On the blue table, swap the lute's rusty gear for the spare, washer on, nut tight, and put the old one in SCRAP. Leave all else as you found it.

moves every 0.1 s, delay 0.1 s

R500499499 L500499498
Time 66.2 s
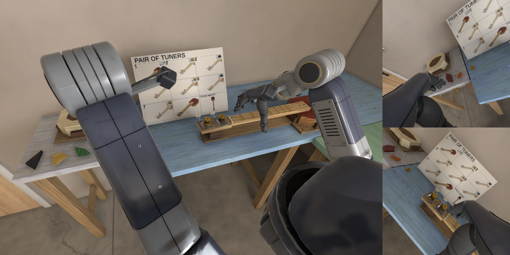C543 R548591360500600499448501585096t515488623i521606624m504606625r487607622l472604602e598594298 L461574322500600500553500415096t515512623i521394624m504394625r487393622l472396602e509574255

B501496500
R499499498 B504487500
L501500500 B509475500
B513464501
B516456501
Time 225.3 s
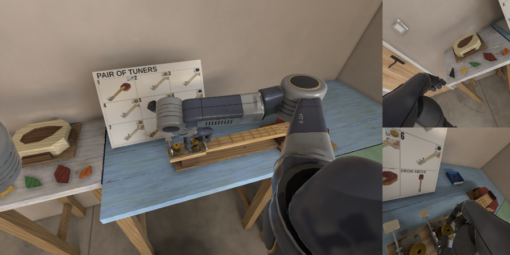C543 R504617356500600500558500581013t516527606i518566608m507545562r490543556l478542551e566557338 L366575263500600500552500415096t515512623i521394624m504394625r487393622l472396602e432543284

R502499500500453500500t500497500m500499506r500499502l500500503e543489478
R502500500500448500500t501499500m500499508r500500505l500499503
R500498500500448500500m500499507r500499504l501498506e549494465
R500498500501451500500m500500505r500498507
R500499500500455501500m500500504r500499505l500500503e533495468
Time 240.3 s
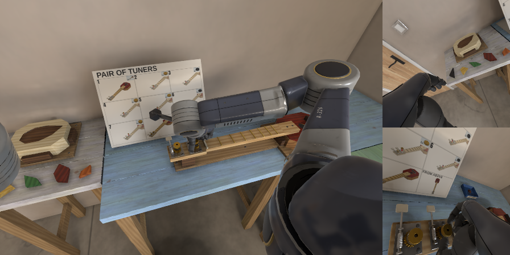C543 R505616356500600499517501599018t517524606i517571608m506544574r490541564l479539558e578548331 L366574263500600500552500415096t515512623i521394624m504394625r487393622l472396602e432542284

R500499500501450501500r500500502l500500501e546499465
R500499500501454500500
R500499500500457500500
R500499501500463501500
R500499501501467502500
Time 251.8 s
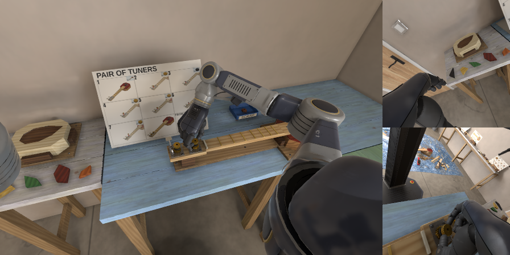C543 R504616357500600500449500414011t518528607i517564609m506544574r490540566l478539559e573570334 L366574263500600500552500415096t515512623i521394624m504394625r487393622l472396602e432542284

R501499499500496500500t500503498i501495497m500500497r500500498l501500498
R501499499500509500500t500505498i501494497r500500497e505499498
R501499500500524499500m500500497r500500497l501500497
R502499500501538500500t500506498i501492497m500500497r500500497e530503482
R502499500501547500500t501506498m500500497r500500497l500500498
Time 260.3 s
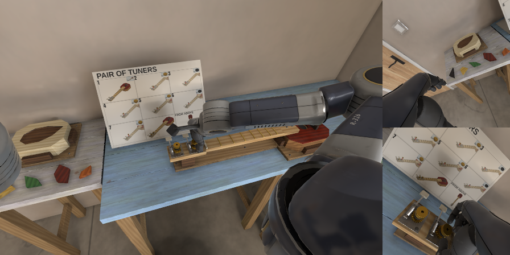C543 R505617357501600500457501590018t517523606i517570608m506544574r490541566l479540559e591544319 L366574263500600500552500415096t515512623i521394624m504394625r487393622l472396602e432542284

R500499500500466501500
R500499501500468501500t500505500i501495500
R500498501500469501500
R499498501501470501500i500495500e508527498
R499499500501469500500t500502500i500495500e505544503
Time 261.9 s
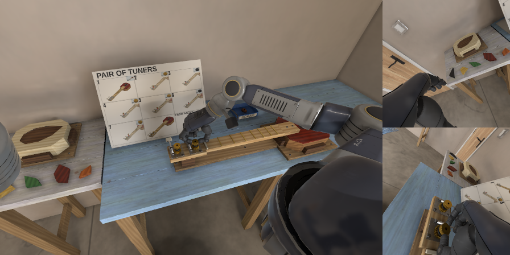C543 R504616358500600500400500498008t518530606i518563608m507544568r490541561l479541555e595564318 L366574263500600500552500415096t515512623i521394624m504394625r487393622l472396602e432542284

R501499498500524500500
R501499498500527500500m500500497r500501497l500500498e506478492
R500499498500528500500t501503498i500494498l500501498
R500499498500528500500t501504498i500493498m500501498r500501498
R500499498500528501500t501503498i500495498m500501498l500501499
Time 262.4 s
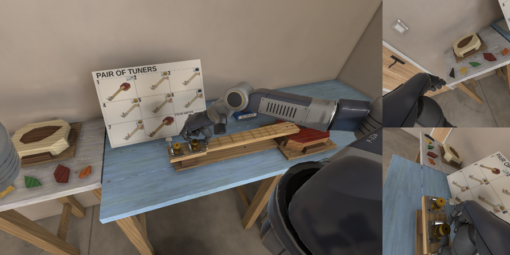C543 R505616358500600500409501542008t517530606i518563608m507544564r490542557l478541552e598552314 L366574263500600500552500415096t515512623i521394624m504394625r487393622l472396602e432542284

R500499499500528500500t502504497i501494497r499501499
R499499498500528500500t502505497i501493497
R499499498500528500500t502507497i501492497
R499499498500528500500t503508496i502491496
R499499499500529500500e486501517
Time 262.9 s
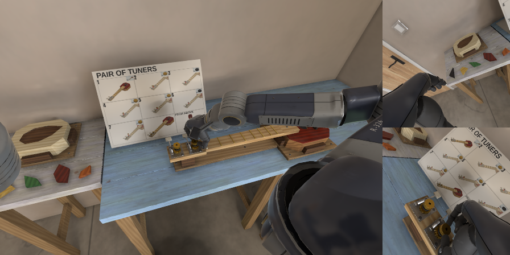C543 R505616357500600500443500582009t516530606i518563608m507545563r489543556l478542551e594545317 L366574263500600500552500415096t515512623i521394624m504394625r487393622l472396602e432542284

R499499499500529500500
R499499498500529500500
R498499498500526500500t504510496i501490496
R499499499500495500500e503499497
hold
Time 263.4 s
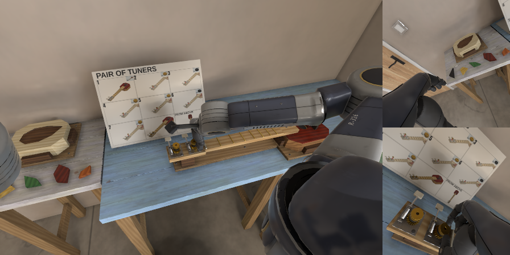C543 R506616357499600500485500599007t514531606i518562608m507545563r489543556l478542551e588546322 L366574263500600500552500415096t515512623i521394624m504394625r487393622l472396602e432542284

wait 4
R499499499
hold
hold
hold
R500499499
hold
hold
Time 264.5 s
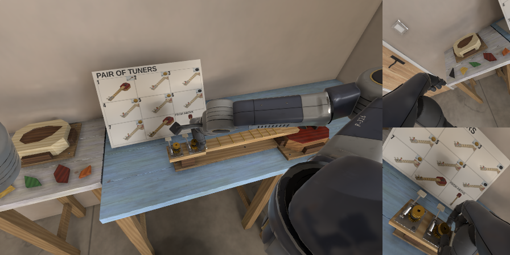C543 R506616357499600499474500596007t517531607i518561608m507545563r489543556l478542551e590546321 L366574263500600500552500415096t515512623i521394624m504394625r487393622l472396602e432542284

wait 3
Rt503510494
hold
hold
Rt502506497i501495498
Rt500501500i500499500
Rt500498500i500501500
Rt500497501i500502500
Rt500495501i500503499
Rt500493500i499508499m500499502r500499502l500499501
Rt500492500i499510500m500499506r500499504l501498503
Rt500495499i499507500m500500507l501498506
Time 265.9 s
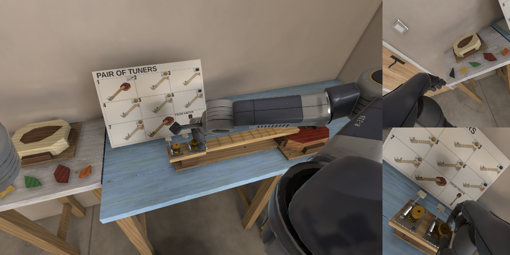C543 R506616357499600499474500597019t517522607i517570608m507544565r490542558l478541552e590546321 L366574263500600500552500415096t515512623i521394624m504394625r487393622l472396602e432542284

Rm500500506r500499506l500499504
Rm500500506l500500502
R500496499r500499505l500500502
R499489499500499500500r500500502
R499480498500496500500r500500502e503495495
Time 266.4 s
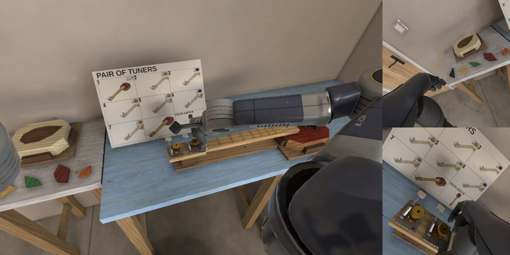C543 R506614357499600499473500596023t517520607i517573608m507544574r490540565l478540558e590544321 L366574263500600500552500415096t515512623i521394624m504394625r487393622l472396602e432542284

R501471498501491499500l501500501e512499489
R509466496501488499500e518498480
R521466492500489500500l501500501e526506470
R528468489500491500500e529509464
R530471489500492500500l500499501e524506463
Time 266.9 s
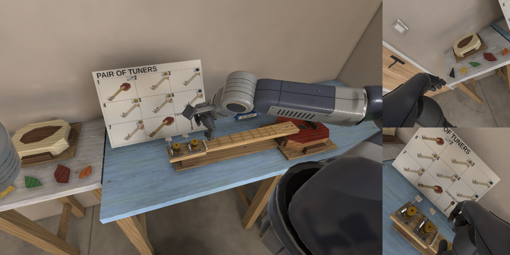C543 R514597354500600500456500590023t517520607i517573608m507544574r490540566l479540559e601546307 L366574263500600500552500415096t515512623i521394624m504394625r487393622l472396602e432542284

R526476491500494500500
R519483493500496500500
R511490495
R505496498500499500500
R501499499
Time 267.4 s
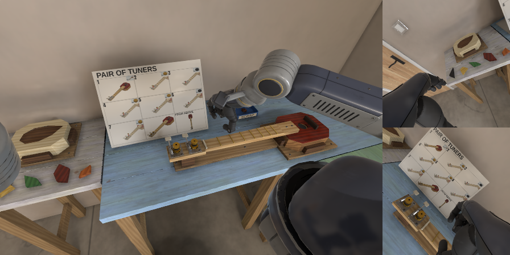C543 R523589351500600501450499586023t517520607i517573608m507544574r490540566l478539560e607547295 L366574263500600500552500415096t515512623i521394624m504394625r487393622l472396602e432542284

hold
R500499499
hold
hold
hold
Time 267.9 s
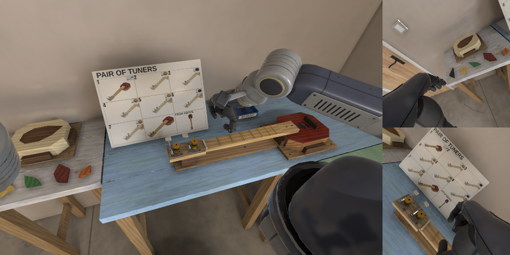C543 R523589351500600501450499586023t517520607i517573608m507544574r490540566l478539560e607547295 L366574263500600500552500415096t515512623i521394624m504394625r487393622l472396602e432542284

hold
hold
hold
hold
hold
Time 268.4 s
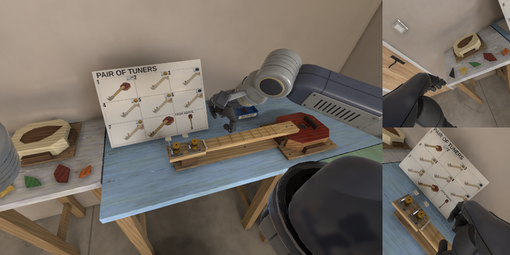C543 R523589351500600501450500586023t517520607i517573608m507544574r490540566l478539560e607547295 L366574263500600500552500415096t515512623i521394624m504394625r487393622l472396602e432542284

done
